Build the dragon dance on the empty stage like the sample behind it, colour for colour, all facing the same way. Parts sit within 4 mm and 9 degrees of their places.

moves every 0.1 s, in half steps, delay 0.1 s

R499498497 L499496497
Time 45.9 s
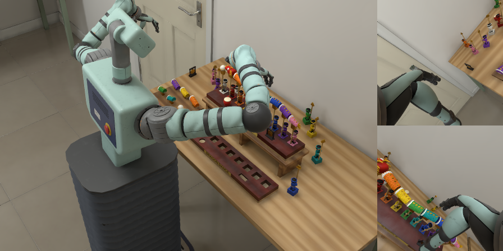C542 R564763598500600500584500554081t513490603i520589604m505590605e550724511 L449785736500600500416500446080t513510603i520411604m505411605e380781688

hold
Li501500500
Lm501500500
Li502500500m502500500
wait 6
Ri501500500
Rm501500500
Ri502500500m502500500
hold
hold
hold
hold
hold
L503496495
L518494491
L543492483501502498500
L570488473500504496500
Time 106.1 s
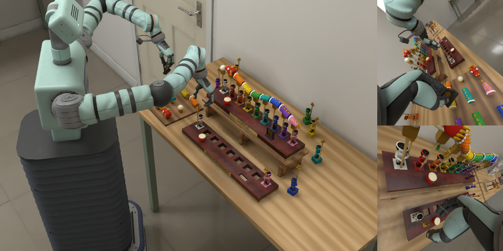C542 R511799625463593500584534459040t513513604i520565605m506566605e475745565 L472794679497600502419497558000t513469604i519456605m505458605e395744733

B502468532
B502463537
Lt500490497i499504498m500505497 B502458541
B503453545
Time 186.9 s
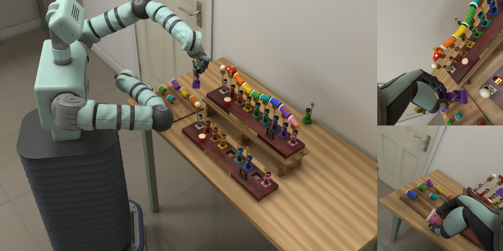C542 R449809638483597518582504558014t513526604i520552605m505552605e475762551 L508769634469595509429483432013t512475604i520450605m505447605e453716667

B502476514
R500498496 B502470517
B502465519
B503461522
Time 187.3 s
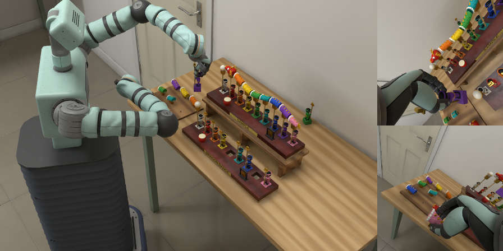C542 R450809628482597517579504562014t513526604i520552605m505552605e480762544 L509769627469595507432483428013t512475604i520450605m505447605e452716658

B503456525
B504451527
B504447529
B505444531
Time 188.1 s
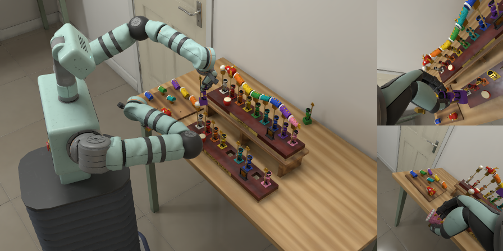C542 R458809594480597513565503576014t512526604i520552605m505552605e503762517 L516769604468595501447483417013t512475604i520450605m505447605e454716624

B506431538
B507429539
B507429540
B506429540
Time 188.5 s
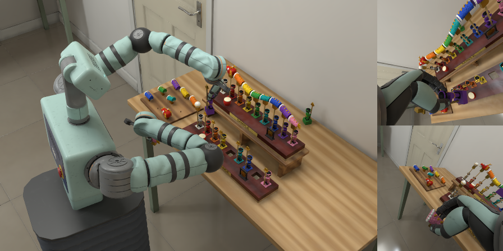C542 R466809573478597511556503583014t512526604i520552605m505552605e521762502 L522769590468595497458483411013t512475604i520450605m505447605e459716602

B506428540
B507429540
B507430539
B506431539
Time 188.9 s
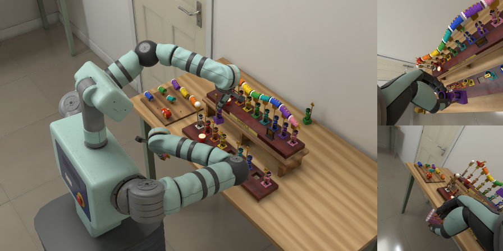C542 R477809553477597508545503589014t512526604i520552605m505552605e540762489 L531769577469595494469483406013t512475604i520450605m505447605e466716581

B506432538
B506435536
B506438535
B505440534
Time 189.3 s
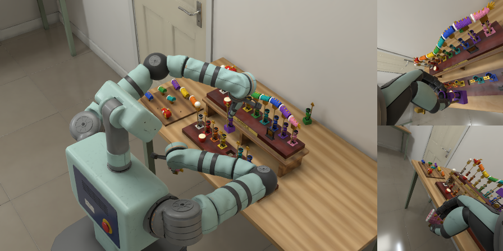C542 R489809535476597505534503594014t512526604i520552605m505552605e559762480 L540769565469595490480483403013t512475604i520450605m505447605e475716563

B504443532
B504447529
B504451527
B504456525
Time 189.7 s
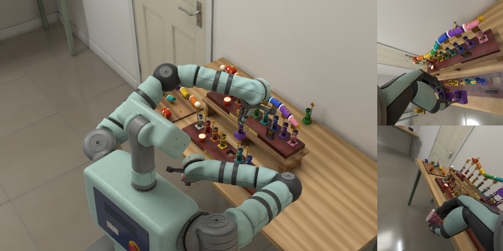C542 R501809522476597503525503597014t512526604i520552605m505552605e575762473 L549769557470595487489483402013t512475604i520450605m505447605e484716548

B503460522
Lt502490497i499505498 B503465520
B502470517
B502475514
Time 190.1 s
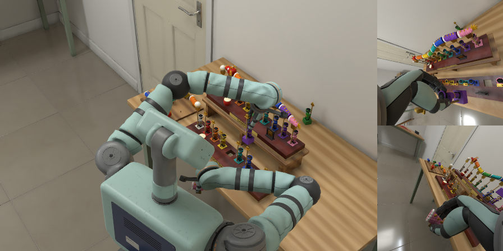C542 R509809515475597502519503598014t512526604i520552605m505552605e586762470 L555769552471595485496483401013t513475604i520450605m505447605e490716539

Lt501492498m501504499 B501480511
Lt500494499i499504499 B501485508
B500491505
hold
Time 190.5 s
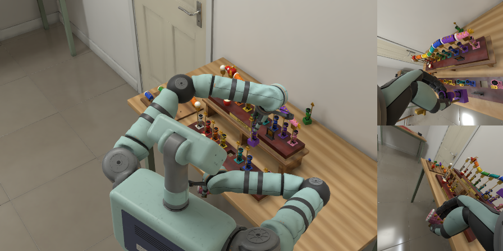C542 R513809511475597501517503599014t512526604i520552605m505552605e591762469 L557769550472595485498483401014t513476604i519450605m506447606e494716535

Lt500493498i500503499m500503499
hold
hold
hold
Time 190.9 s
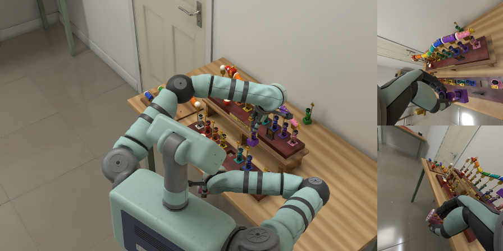C542 R512809512476597501517503599014t512526604i520552605m505552605e591762469 L556769550472595484498483401014t513475604i520449605m506447606e493716535

hold
hold
hold
hold
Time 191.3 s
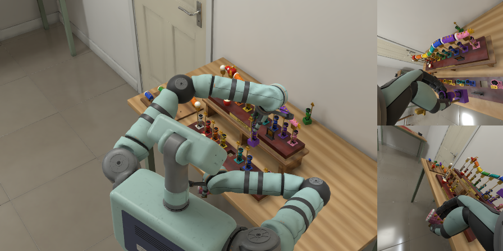C542 R513809511475597501517503599014t512526604i520552605m505552605e591762469 L557769550472595484498483401014t513475604i520449605m506447606e494716535

L505506503500502500500
L515520507501506503500
L524556509501508503500
L529592513501508503500
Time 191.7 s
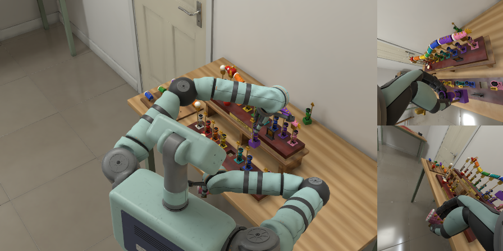C542 R512809512476597501517503599014t512526604i520552605m505552605e591762469 L559773552470594486496483401014t513475604i520449605m506447606e495718535

Rt502510497i500496499 L524618511502508501500t501492498i499504499m499505498
L517628506502506501500t501491498
L508618502t501490497i499505498
L502600501501502498500m500505498
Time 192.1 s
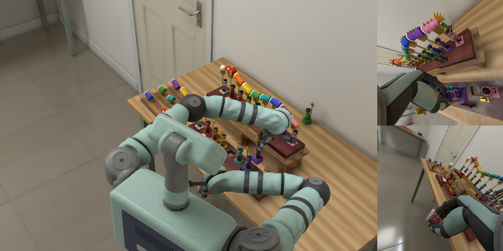C542 R513809512475597501517503599014t513526604i521552605m505552605e591762469 L564803554467594487491484402014t513475604i520450605m505447606e503739535

L498570499
L497540497
L499516497t500492498i499504499
L499502497t500494498i499503499m500504498
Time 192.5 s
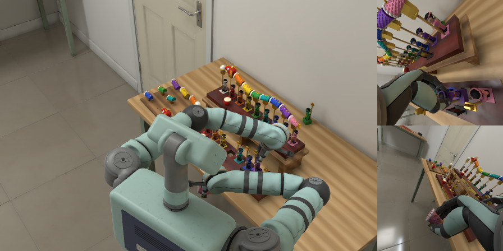C542 R512809511475597501517503599014t513526604i521552605m505552605e591762469 L565814554468594488490484402014t513475604i520450605m506447605e504746535

hold
hold
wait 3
L496496498
hold
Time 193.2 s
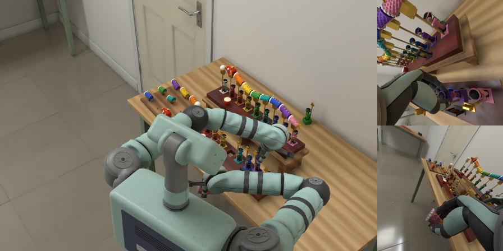C542 R512809511475597501517503599014t513526604i521552605m505552605e591762469 L565814554468594488490484402014t513475604i519450605m506448605e504746535

hold
L498496499
hold
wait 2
L496500500501502494500
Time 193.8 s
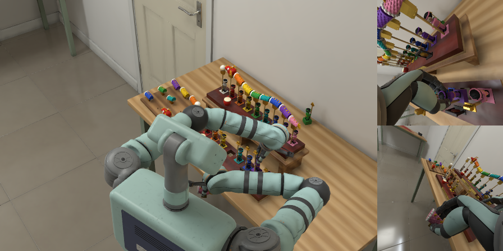C542 R512809512475597501517503599014t513526604i521552605m505552605e591762469 L564814554468594488490484402014t513475604i519450605m506448605e504746535

L493504501500504487500
L492506503496504485500
L493506501495502487500
L496504498500502496500
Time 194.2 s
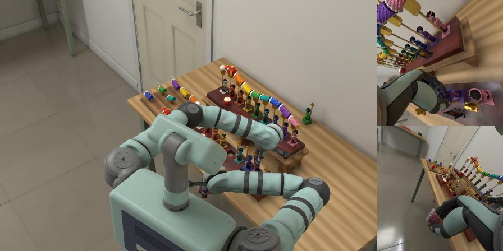C542 R512809512475597501517503599014t513526604i521552605m505552605e591762469 L564816555477596487486483402014t513475604i519450605m506448605e499746540

L499502497502500505500
L500504496502500510500
L502504496504500511500
L503504497502500510500
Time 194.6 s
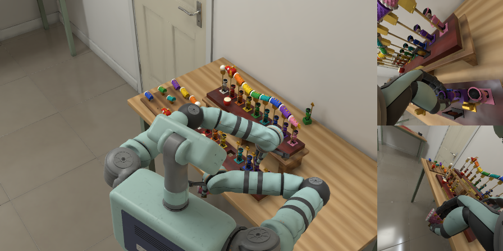C542 R512809511475597501517503599014t513526604i521552605m505552605e591762469 L564818555472595489487484402014t513475604i519450605m506448605e501748537

L505504498500500509500
L505506498501500507500t499493499i500502500
L505506498501500507500
L503506497501500507500
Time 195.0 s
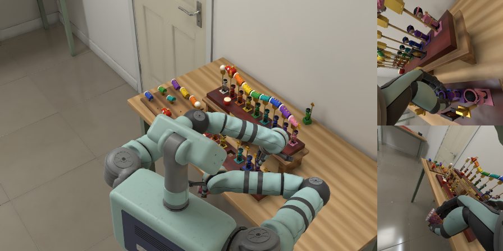C542 R512809512475597501517503599014t513526604i521552605m505552605e591762469 L565820555465593489488484402014t512475604i520449605m506447605e506751533

L502506496
L499506497
L498508499
L498506499t500492498i500503499
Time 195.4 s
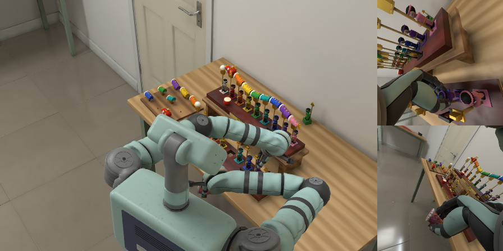C542 R512809511475597501517503599014t513526604i521552605m505552605e591762469 L566822555464593489488484402014t512475604i520449605m506447605e507753531

hold
L497498497
hold
Lt500491497i499503499m499505498
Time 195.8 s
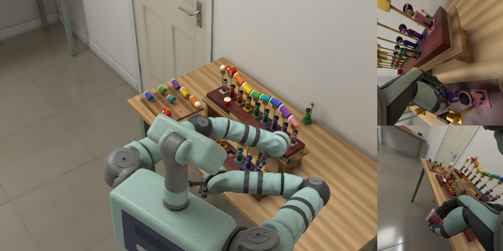C542 R512809511475597501517503599014t513526604i521552605m505552605e591762469 L566823555464593489488484402014t512475604i520450605m506447605e507753531

R501494498 Lt500494498i499502499m500503499
R510482498500504500500 L496498498t500499500i500501500m500501500
R524464500499512497500 Lt500501500i500499500m500499500
R546442501498520495500 Lt500502500i500499500m500498500
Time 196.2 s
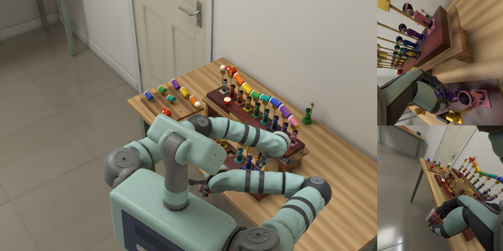C542 R515806512476597502521504598014t513526604i521552605m505552605e593758469 L566823555464593489488484402016t512476604i520449605m506447605e507753531

R565434503498526495500 Lt500502500i500498500m500498500
R579452510498528495500 Lt500503500i500497500m500497500
R585486517497528492500 L501494498t500506500i500491500m500494500
R580532526497524492500 L504484500t500511500i500486500m500489500
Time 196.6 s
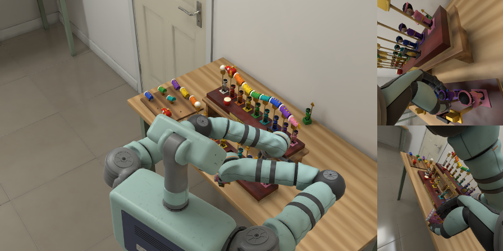C542 R532797514481598504541504591014t513526604i521553605m505552605e600747463 L566823555464593489488484402023t512479604i520445605m505443605e507754531

R569572532497518492500 L509466500i500488500m500490500
R554598531498512495500 L517442497500502500500m500493500
R541606530498508495500 L521420497501506498500i500497500
R528596526500508496500 L515406500504518495500
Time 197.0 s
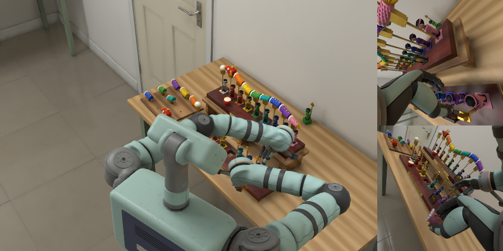C542 R546817522485599504550504586014t513526604i521553605m505552605e602761459 L570811555464593490486484402042t512488604i520433605m506433605e509748530

R513572519502510496500 L502404510507530490500
R491534509501514498500 L477418527507542485500
R471492500500516500500 L456436543508552484500
R456448491499518502500 L439452556507558479500
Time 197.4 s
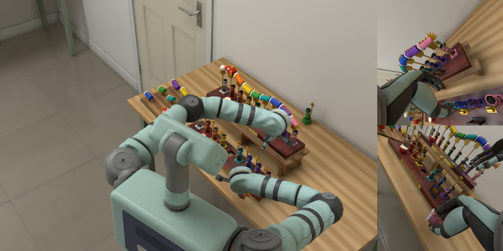C542 R546825524486599505559504581014t513526604i521553605m505552605e598768461 L567794561473596506455493411043t512489604i520433605m506433605e494736542

R449416485500520504500 L429464562505560476500
R461406489502520505500 L427470563500562476500
R488410501502520505500 L428470561499562478500e350518539
R531430523501520507500t500509497i499495498 L429468558497560477500
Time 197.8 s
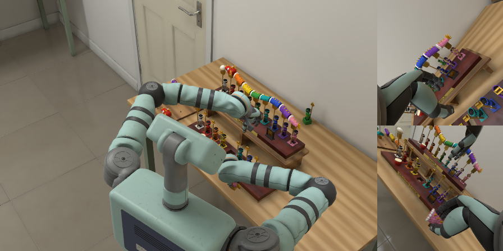C542 R539807523484598508570506571014t513526604i521553605m505552605e595755467 L552787575497599515419506442043t512489604i520433605m506433605e460737555

R568454543501520507500 L434468551495556478500
R595478553502516505500 L441470546493550481500
R604494557503514503500 L448472542492544483500
R596506551503512503500 L453476535491538485500
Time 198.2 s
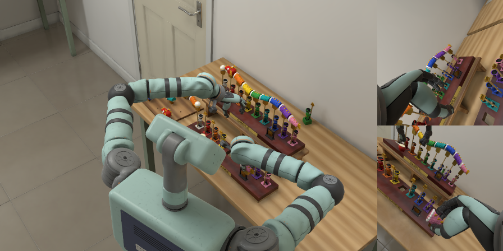C542 R557801535480597511579509561014t513526604i520552605m505552605e600754462 L539780585516598509405518476043t512489604i520433605m506433605e439741556

R576508540504508502500 L459482527494530489500
R552506526 L469492519497520492500
R530502512502502501500 L480498510498512495500
R513500501
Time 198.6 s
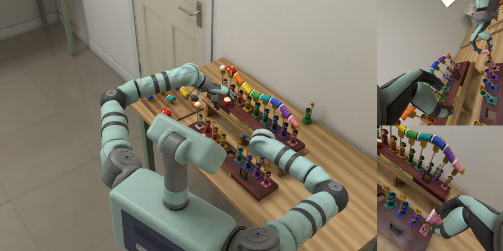C542 R569803542480597513581509558014t513526604i520552605m505552605e601756460 L533778590524597503403524491043t512489604i520433605m506433605e435745555

L499498497
hold
hold
hold
hold
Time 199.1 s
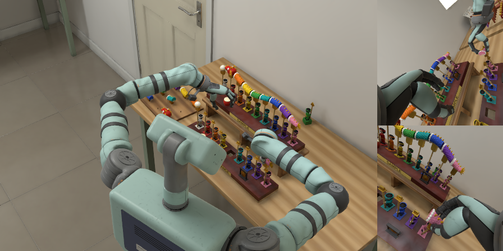C542 R570803542479597513581509558014t513526604i520552605m505552605e602757460 L532778591524597502403524492043t512489604i520433605m506433605e435746555

hold
L503498495
hold
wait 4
R501498498503502495500
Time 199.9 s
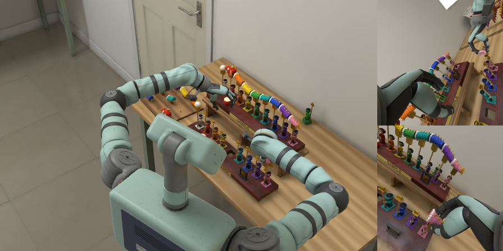C542 R570803542479597514581509558014t513526604i520552605m505552605e602757460 L532779590524597502403524492043t512489604i520433605m506433605e435746555

R502502496508506488500
R501506494509508486500
R500508496
R501508498
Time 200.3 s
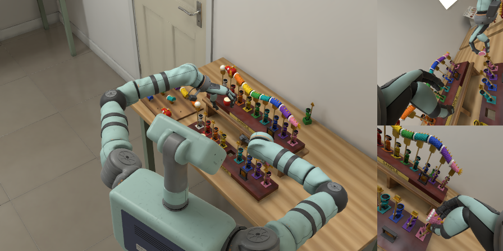C542 R570805542487598518584500555014t512526604i520552605m505552605e601758461 L532779590524597502403524492043t512489604i520433605m506433605e435746555

R502508496
R500506496
R500506496501500498500
R501496498500500500500
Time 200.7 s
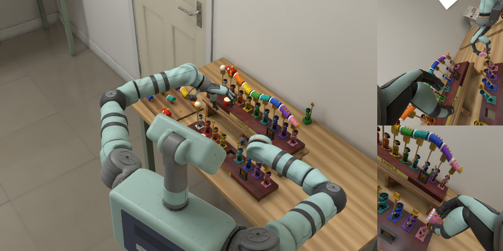C542 R570807542488598518584500554012t513527604i520552605m505551605e601759461 L532779590524597502403524492043t512489604i520433605m506433605e435746555

R501490498t502508498
hold
Ri499495499
hold
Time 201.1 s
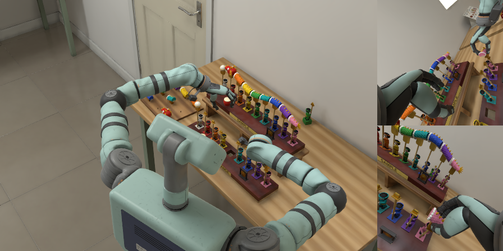C542 R570806542488598518584500554011t513528603i520552604m505551605e601758461 L532779591524597502403524492043t512489604i520433605m506433605e435746555

hold
hold
hold
hold
R500494496
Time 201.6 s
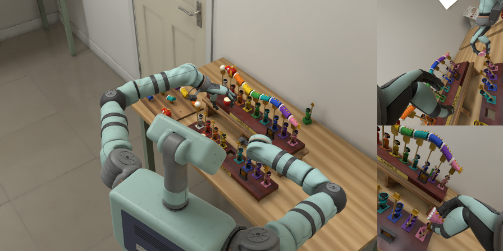C542 R570806542488598518584500554011t513528603i520552605m505551605e601758461 L532779590524597502403524492043t512489604i520433605m506433605e435746555

R500490496502500496500
R498492495510496489500
R496496494514494484500
R498498495510496489500
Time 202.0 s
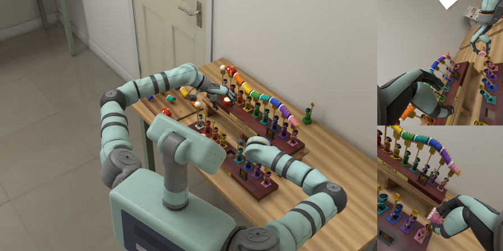C542 R570805542494597524582491556011t513528603i520552605m505551605e601759460 L532779590524597502403524492043t512489604i520433605m506433605e435746555

R500498496
hold
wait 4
R500496496502498501500
R499498497502496501500
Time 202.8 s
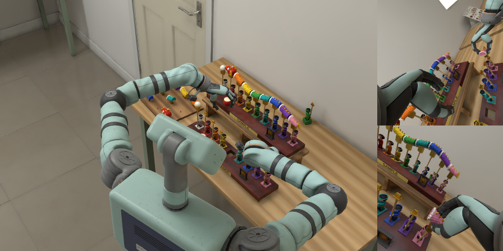C542 R570805542495597525582489557011t513528603i520552605m505551605e601759460 L532779590524597502403524492043t512489604i520433605m506433605e435746555

R501502498
R502504496
R500504496
R499504497
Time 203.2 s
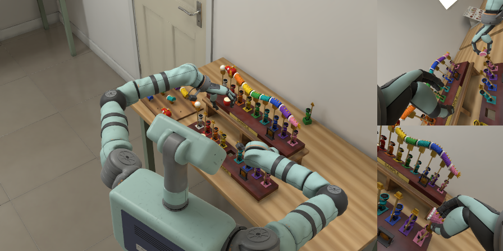C542 R570807542495597525581489558011t513528603i520552605m505551605e602760460 L532779590524597502403524492043t512489604i520433605m506433605e435746555

R501506498
R502506496t500507498m500496498
R500506496
hold
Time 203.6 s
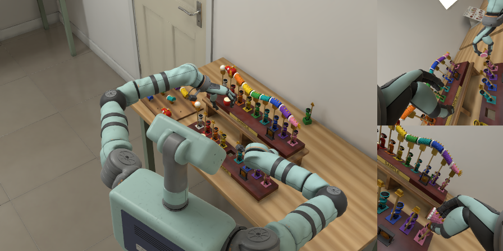C542 R570808542495597525581489558011t513528603i520551605m505550605e601761460 L532779590524597502403524492043t512489604i520433605m506433605e435746555

hold
hold
R499498497t500503499i500498499m500498499
R499500497t500499500i500501500m500501500
hold
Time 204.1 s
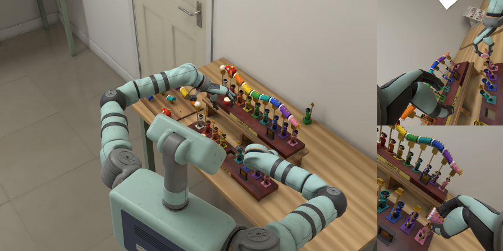C542 R570809542495597525581489558011t513527604i520551605m506550604e601762460 L532779590524597502403524492043t512489604i520433605m506433605e435746555

R502496496t500499500i500502500m500502500
R501490494t500498500i500502500m500502500
R502480492t500497500i500504500m500504500
R502470490t500490500i500510500m500510500
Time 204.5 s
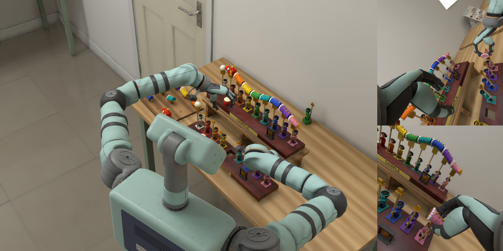C542 R570808541495597525581489558016t512525604i520554605m506553604e602761459 L532779590524597502403524492043t512489604i520433605m506433605e435746555

R501458487t500489501i500511501m500512501
R500442487
R500428487i500504500
R498424486
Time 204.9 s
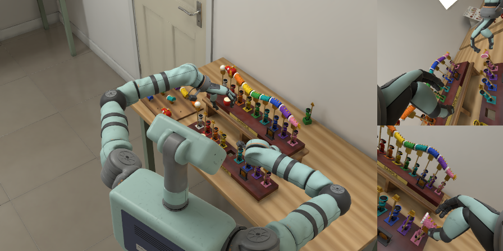C542 R570798539495596526581489558038t512515604i520565606m506564605e604754458 L532779590524597502403524492043t512489604i520433605m506433605e435746555

R497428488
R498450490
R499476493
R502490496
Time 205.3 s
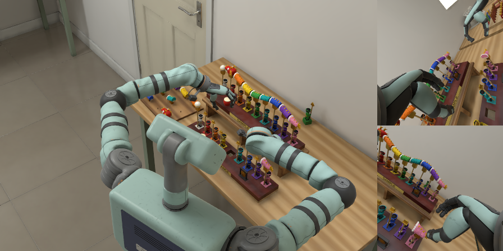C542 R570785537495596526581489558039t512513605i520565605m506565605e604747458 L532779590524597502403524492043t512489604i520433605m506433605e435746555

hold
hold
hold
hold
B505503506
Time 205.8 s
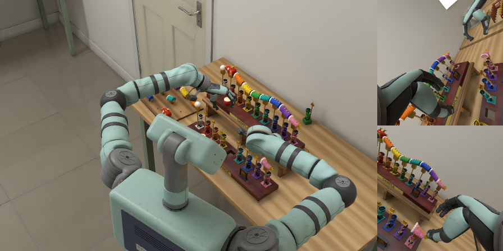C542 R570785538495597526581489558039t512513605i520565605m506565605e604747458 L532779590524597502403524492043t512489604i520433605m506433605e435746555

R500496496 B515508516
B525513527
R499504513498500499500 B534518537
R499504513 B542523545
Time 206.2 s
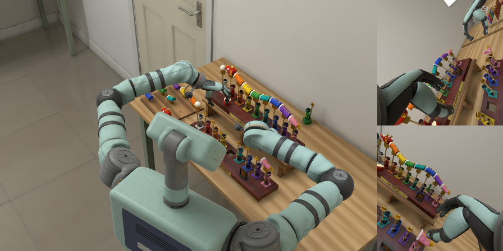C542 R565784549493596526577489563039t512513605i520565605m506565605e604747478 L524778600524597504404524486043t512489604i520433605m506433605e428746562

B548527552
B552529558
B554531561
B555532562
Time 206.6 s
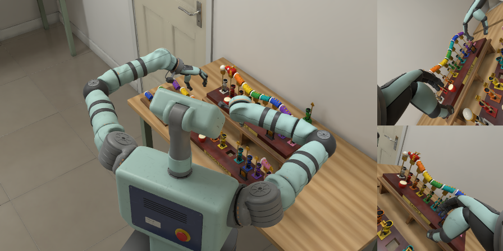C542 R547785587489597523565489575039t512513605i520565605m506565605e597747523 L499779630523597507408524470043t512489604i520433605m506433605e409746575

B554531560
B551529556
B547526551
B541522545
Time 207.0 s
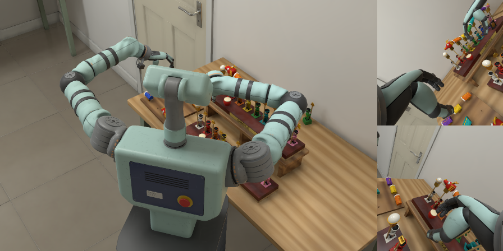C542 R521785622485597521551489585039t512513605i520565605m506565605e582747567 L465779656521597511415524454043t512489604i520433605m506433605e387746585

B532518536
B523513525
B513507514
hold
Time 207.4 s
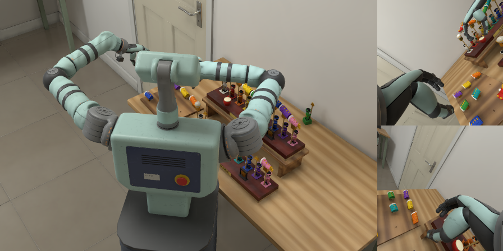C542 R503785639484597519542489590039t512513605i520565605m506565605e573747586 L445779667520597513420524446043t512489604i520433605m506433605e377746588

R506494492
hold
hold
hold
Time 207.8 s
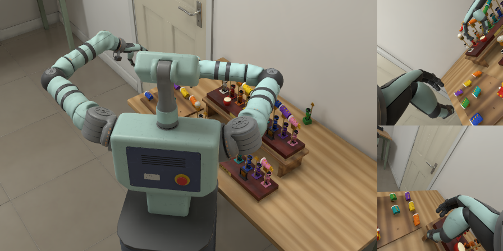C542 R504785638483597520542489590039t512513605i520565605m506565605e573747586 L446778666520597514420524446043t512489604i520433605m506433605e377746588

hold
hold
hold
hold
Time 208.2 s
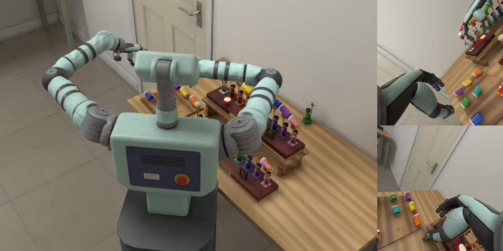C542 R503785639483597519542489590039t512513605i520565605m506565605e573747586 L445779667520597513420524446043t512489604i520433605m506433605e377746588

hold
R510482498 L504510506
R518462499499498497500 L505530513
R535432501496494494500 L508564517
